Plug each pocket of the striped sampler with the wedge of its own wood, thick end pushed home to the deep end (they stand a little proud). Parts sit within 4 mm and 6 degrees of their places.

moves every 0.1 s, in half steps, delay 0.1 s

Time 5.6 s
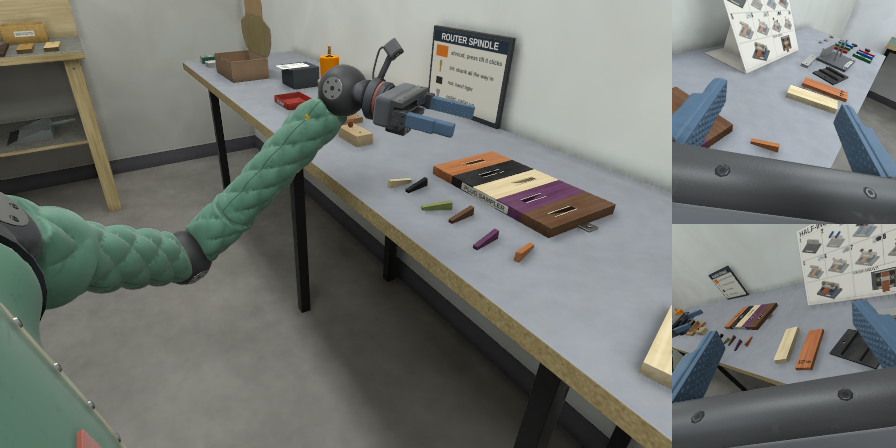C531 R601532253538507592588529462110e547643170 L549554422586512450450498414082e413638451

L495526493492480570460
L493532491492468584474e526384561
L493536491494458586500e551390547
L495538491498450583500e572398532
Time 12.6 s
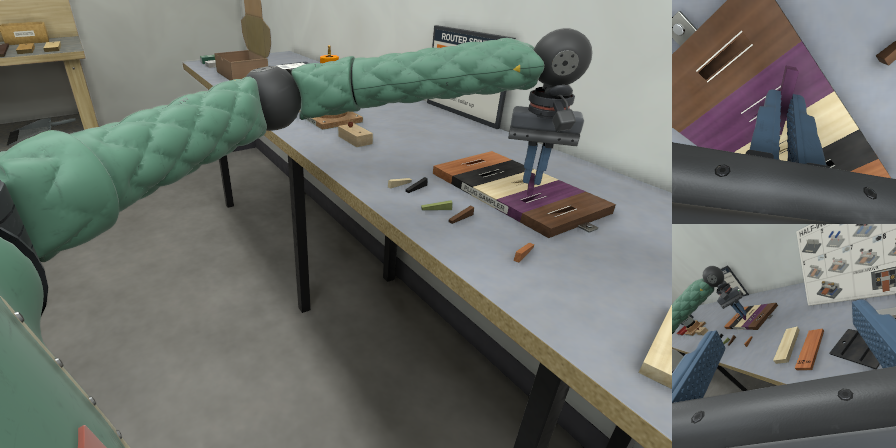C531 R601532253538507592588529462110e546643170 L590589441499600499410499543008e466553460

L519522521493576503500
L510520514495556503500
L503514507498532502500
L500506502498512500500
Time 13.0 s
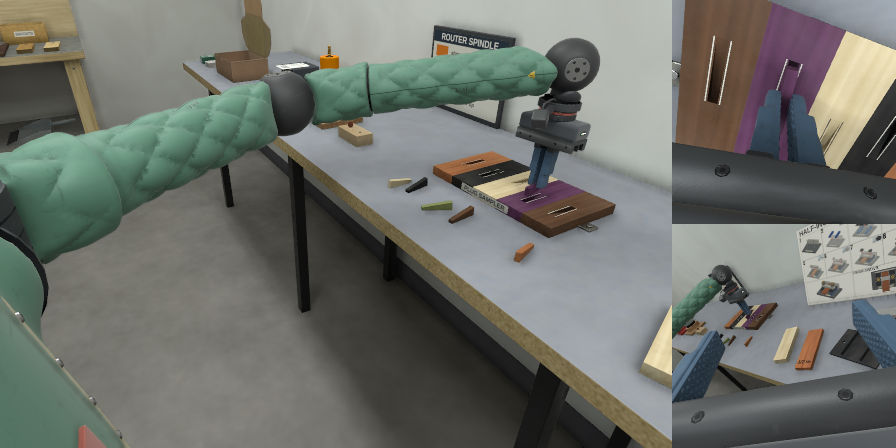C531 R601532253538507592588529462110e546643170 L595593446494600496447500585008e472555457

hold
hold
L494502499502500500500
L492508497
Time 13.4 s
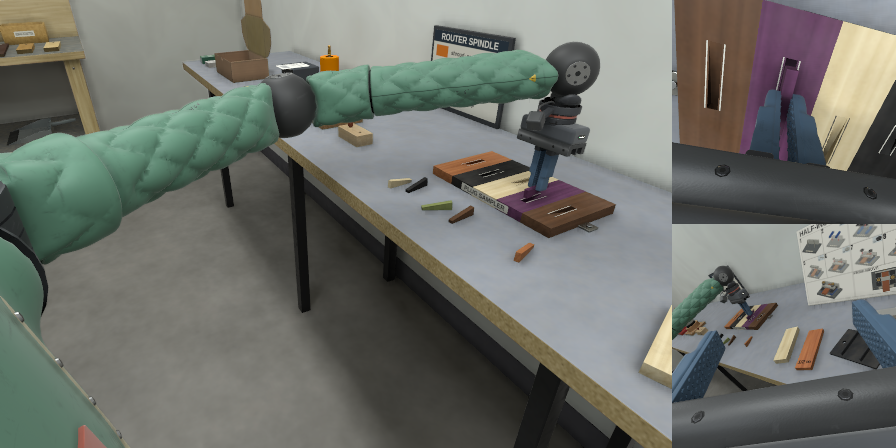C531 R601531253538507592588529462110e546643170 L595595446494600496452501588008e472556456

L494510497
L496510499
L496512499
L496518499
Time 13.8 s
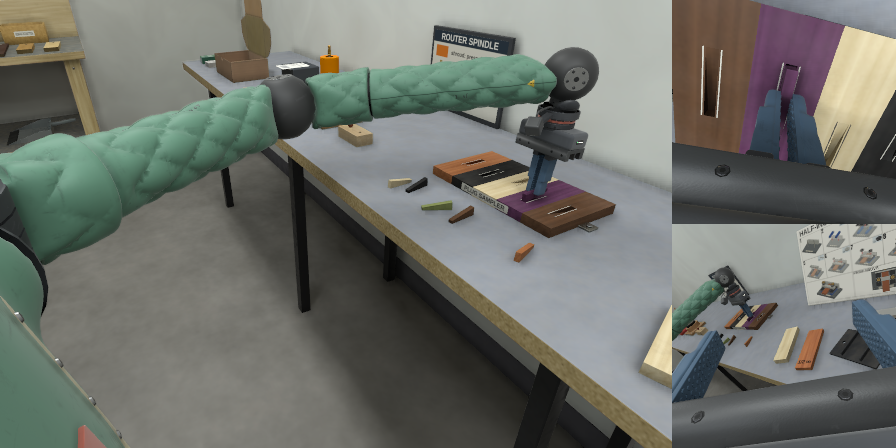C531 R601531253538507592588529462110e546643170 L594597446494600497452500588008e472556457

L496524499
L496526499
L496524499
hold
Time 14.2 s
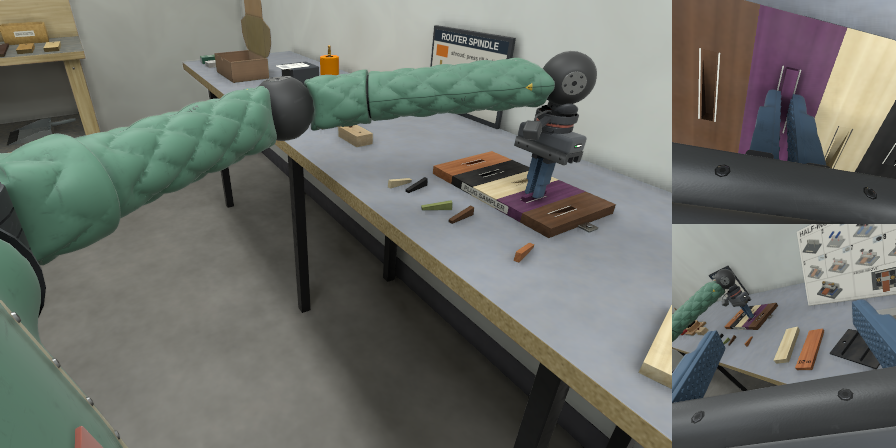C531 R601531252538507592588529462110e546643170 L594598446494600497452500588008e472557457

L496522499
hold
hold
hold
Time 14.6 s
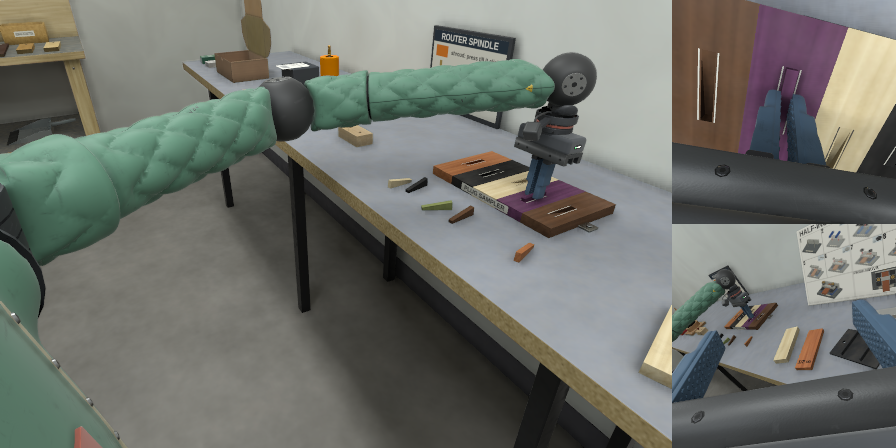C531 R601532253538507592588529462110e546643170 L594599446494600497452500588008e472558457

L496524499
L496528499
L496532499
L496534499
L496536499
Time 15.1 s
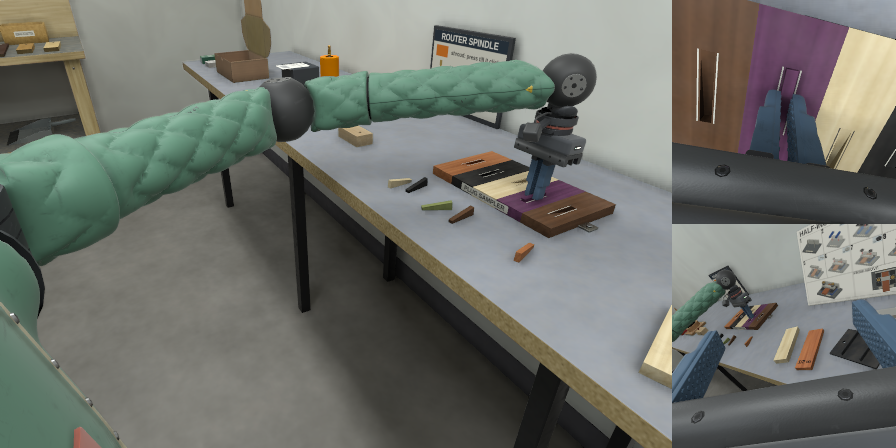C531 R601531252538507592588529462110e546643170 L594599446494600497452500588008e472558457

hold
hold
L496518499
L496504499500500500512
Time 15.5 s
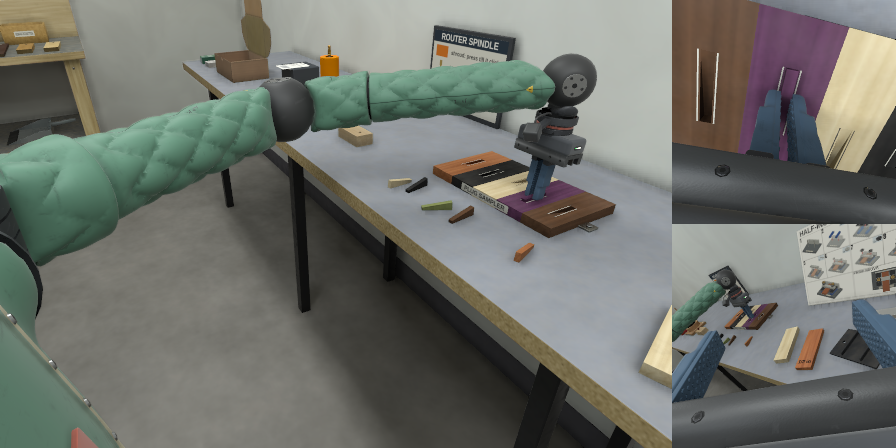C531 R601532253538507592588529462110e546643170 L594599446494600497452500588008e472558456

L496500499
hold
hold
hold
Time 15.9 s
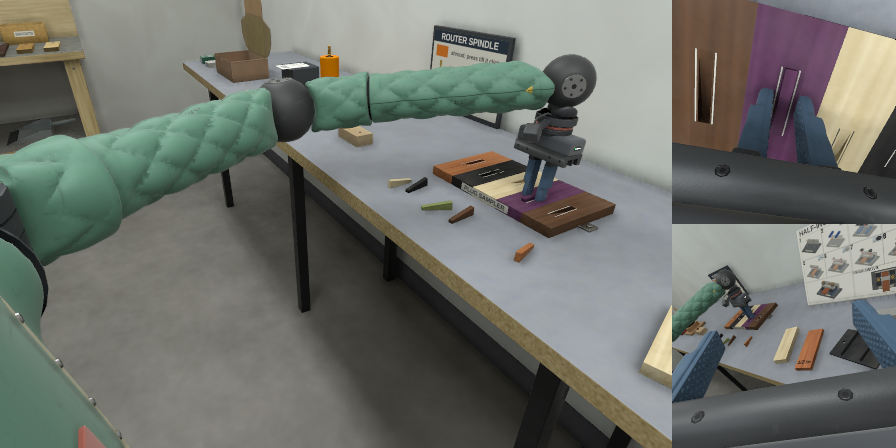C531 R602532253538507592588529462110e546643170 L594599446494600497452500588020e472558457

hold
hold
hold
L494484499498500500506
L486470498
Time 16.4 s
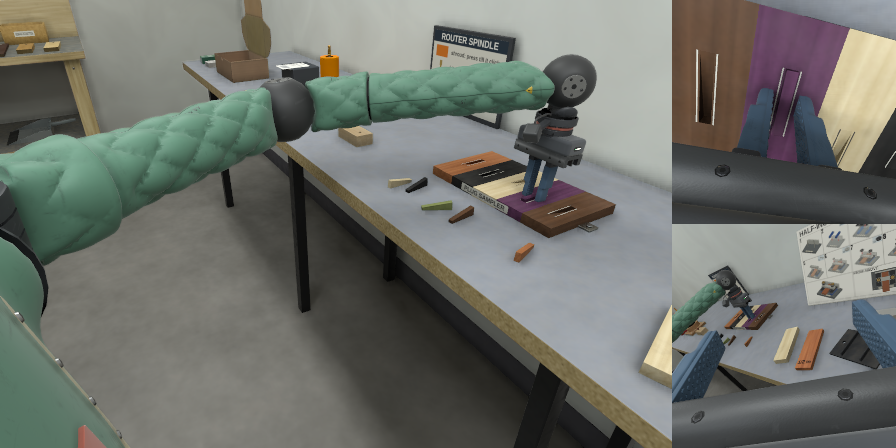C531 R601531253538507592588529462110e546643170 L594599446494600497452500588020e472558457

L463452492503500494500
L436446483508498489500
L413454477513494482500
L399470473517492472500
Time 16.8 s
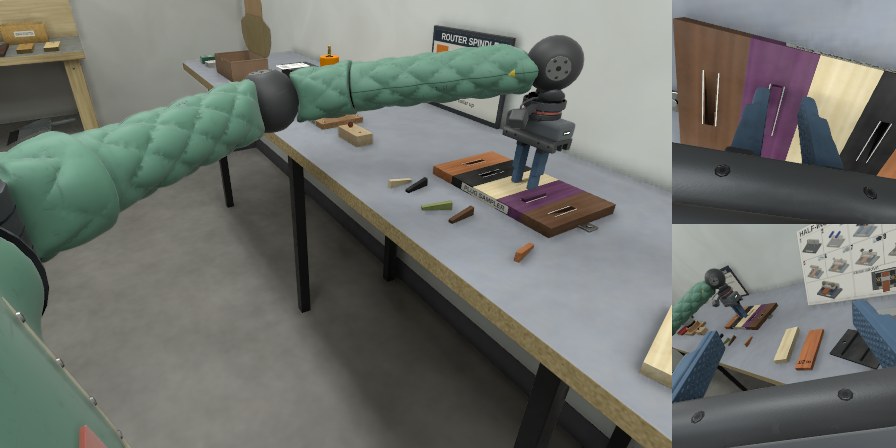C531 R601531253538507592588529462110e546643170 L585590443499600500451499587026e464555461

L391488471520490467500
L393502472520490465500
L413520475517492470500
L432534480512494476500
